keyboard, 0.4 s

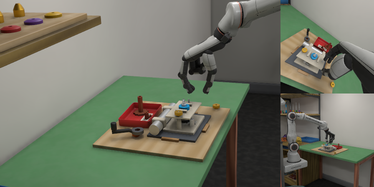R 174 519 1456, -1 100 -1, -91 0 41, 33, tips 21 39 177, 34 94 178, 9 94 178, -14 57 94, -30 55 84. Base. Camera 659, -2 34 94, 100 6 0

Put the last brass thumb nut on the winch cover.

> d52 f31 w70 q1
